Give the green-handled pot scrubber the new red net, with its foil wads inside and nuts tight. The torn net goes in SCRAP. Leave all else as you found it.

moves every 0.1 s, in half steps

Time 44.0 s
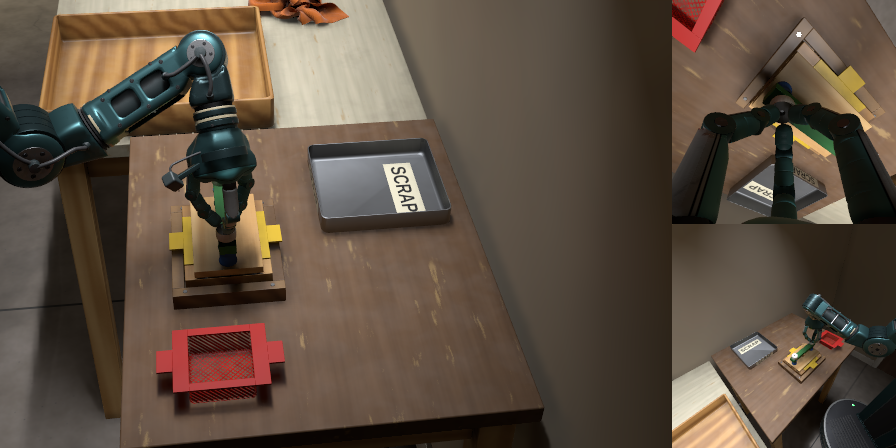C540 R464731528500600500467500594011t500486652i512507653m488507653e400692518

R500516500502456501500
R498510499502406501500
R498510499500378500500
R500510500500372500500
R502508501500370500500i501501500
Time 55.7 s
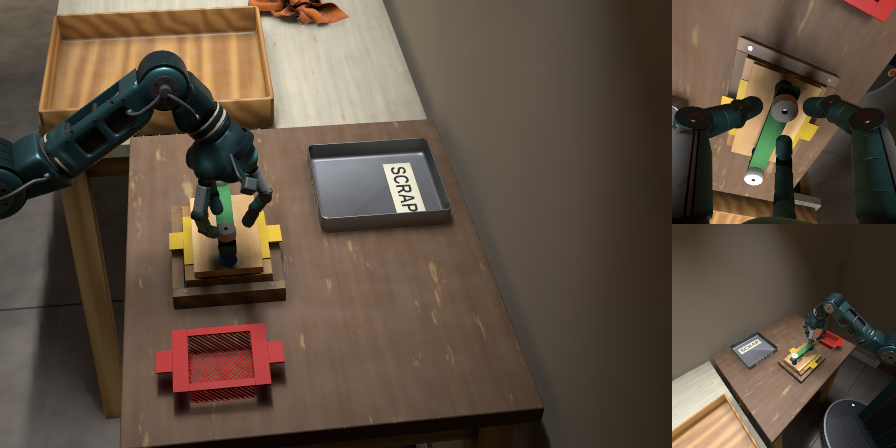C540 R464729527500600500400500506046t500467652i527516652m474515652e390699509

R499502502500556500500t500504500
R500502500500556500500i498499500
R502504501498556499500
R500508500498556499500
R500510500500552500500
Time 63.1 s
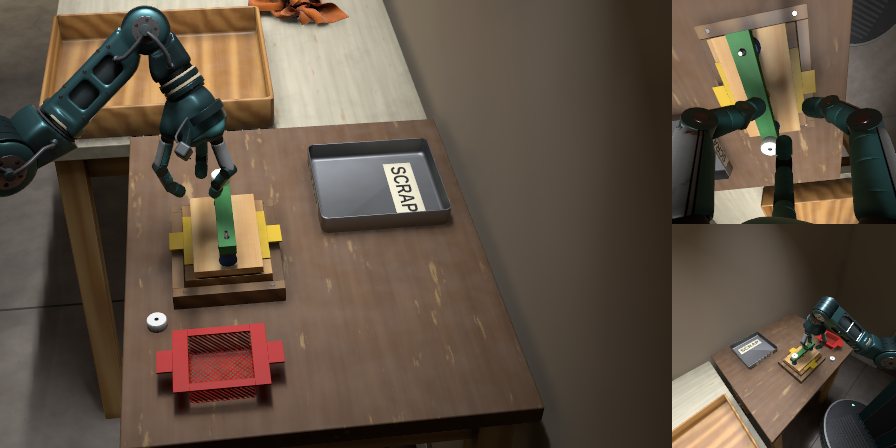C540 R454724545500600500418500557042t500471653i525515653m475515652e391696521

R531512604500566500500
R524522579500564500500
R513528542500552500500
R505526515501536498500
R500518500501520498500
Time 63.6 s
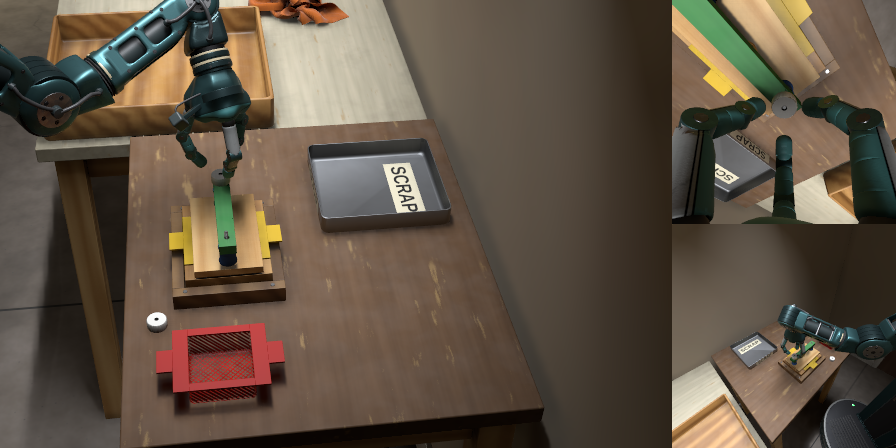C540 R459729562500600499454500589042t500471653i525515653m475515652e402684535

hold
hold
hold
R499512502502506501500
R499522502502514501500
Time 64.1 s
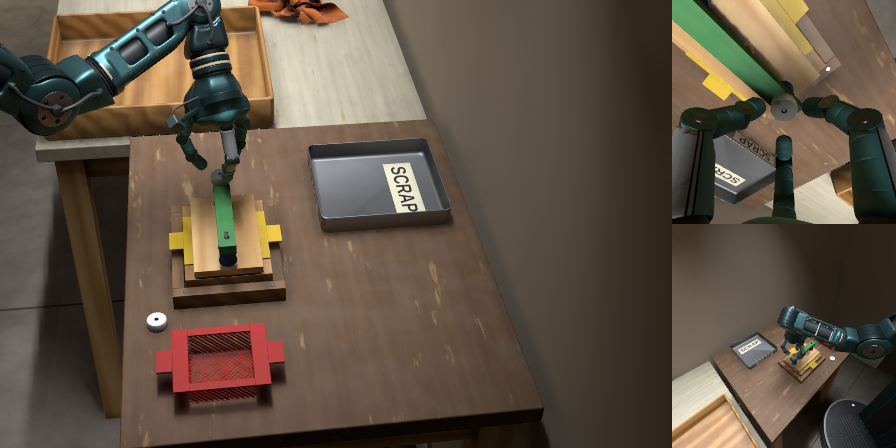C540 R459730562500600500459500591042t500471653i525515653m475515652e402684536

R500526500499518502500
R501522498500516500500
R500514500
hold
hold
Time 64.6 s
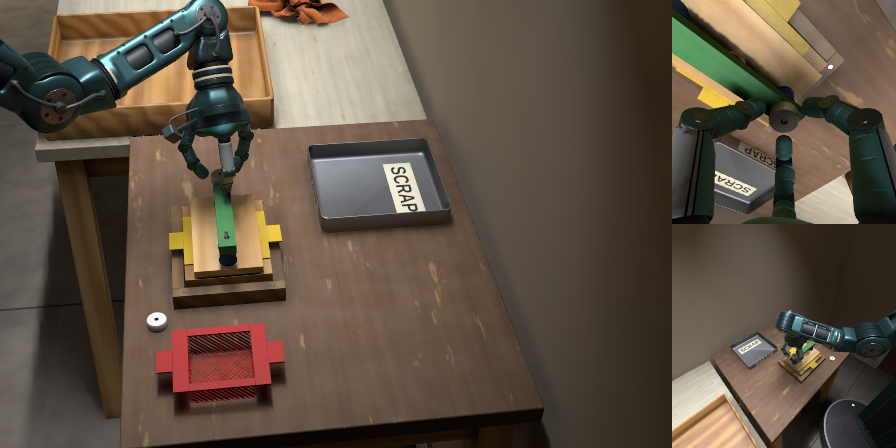C540 R459735562500600500468500595042t500471653i525515653m475515652e403683536

hold
Rt500504499i496498499m502499500
Rt500506499i494497499m504497500
Rt500506500
Rt500505500i496498500m504497500
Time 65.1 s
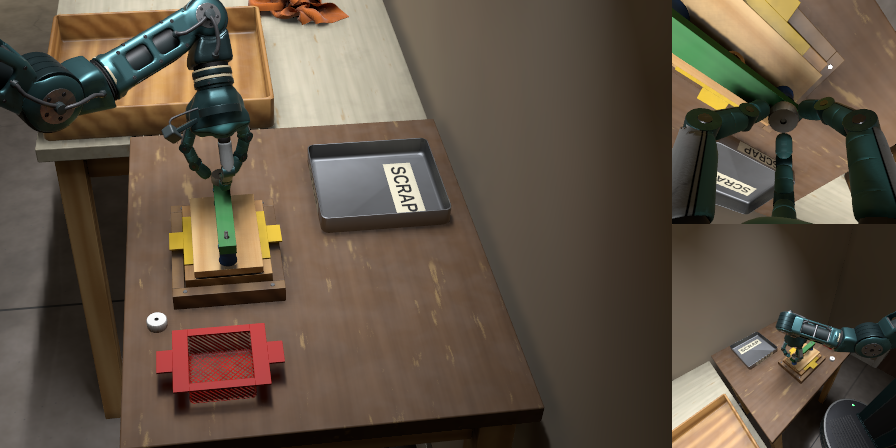C540 R459735562500600500468500595033t500476652i521512652m478513653e403683536

R500500500500498500500t500504500i496498500m504497500
R500500500500496500500t500500499i496498500m504497500
R500500500500490500500t500499500i501500500m504497500
R500500500500484500500m505497500
R500500500500476500500m502499500
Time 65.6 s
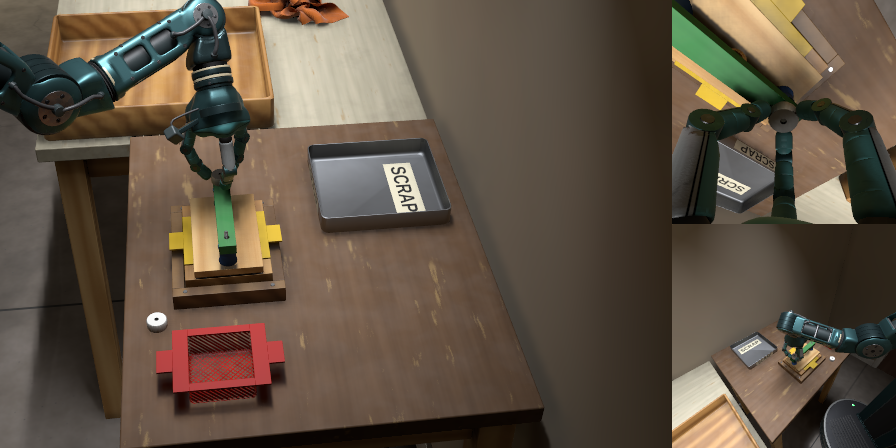C540 R459735562500600500462500592028t500476653i520512653m483510653e403684535

R500500500500468500500t500508497i489494495m509495495
R498500499500462500500t500513495i482490492m515491491
R498500499500456500500t500514494i480489490m517490490
R498498499500440500500t500515493i479488488m519489488
R500498500500424500500t500517491i477487486m521488486
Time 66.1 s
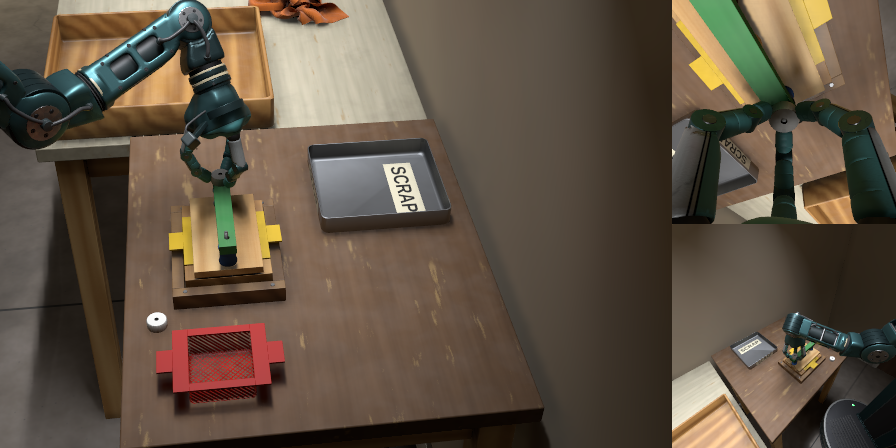C540 R459735562499600500430499572024t500479652i518510652m485509652e398688532

R500498500501408498500t500515493i479488488m519489488
R501498498503394499500t500513494i480489490m517490490
R499498497503388499500t500514493i479488488m518489489
R501498498501392498500t500516492i477487486m521488487
R501498498501412498500t500518491i474485484m523487485
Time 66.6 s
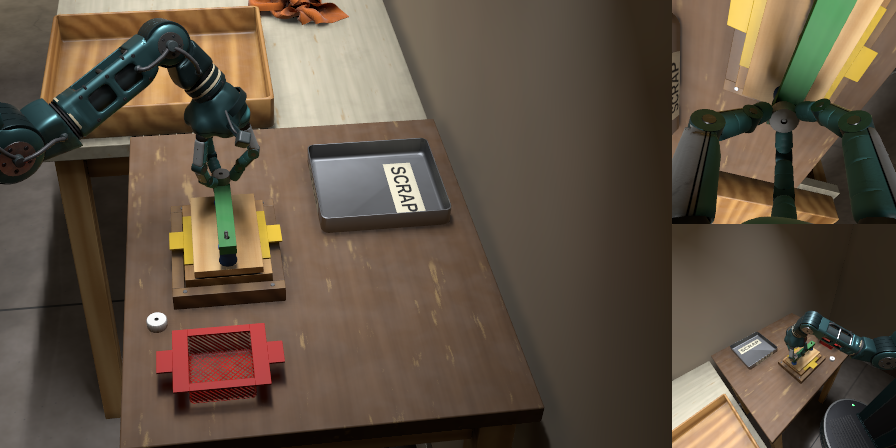C540 R459735562499600500401499490023t500479652i518510652m485509652e391695522

R503498499501438498500t500519490i473485483m524486483
R503500499500466500500
Rt500517492i476486486m522487486
Rt500519491i473485483m524486484
Ri473485483
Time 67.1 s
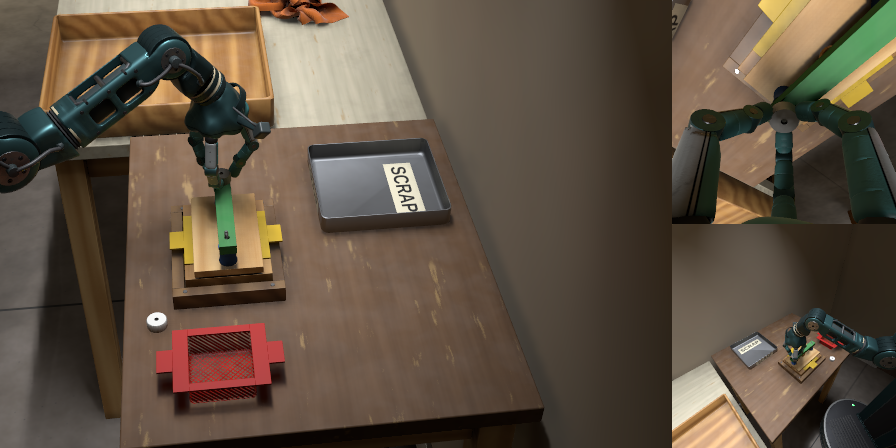C540 R459735562500600500408500461023t500479651i518510652m485509652e391696520

Ri473485483
Rt500517492i475486486m522487486
Rt500508497i488494495m511494495
R500498500t500499500i500500501m500500501
Ri501500500m499500500
Rt500499499i501501499m499501499
Rt500498500i501501499m499501499
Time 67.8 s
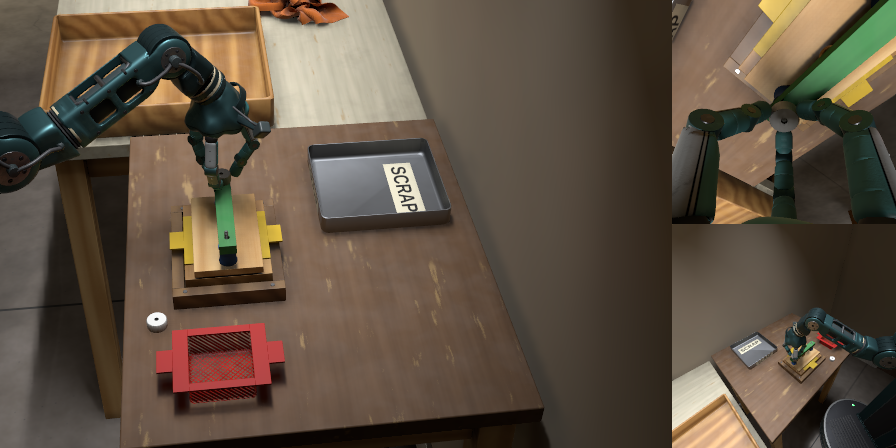C540 R459735562500600500408500462028t500477652i520512653m482510653e391696520

Rt500498500i501501499
Rm499500499
Rt500501500
hold
R500496500t500501500m498501500
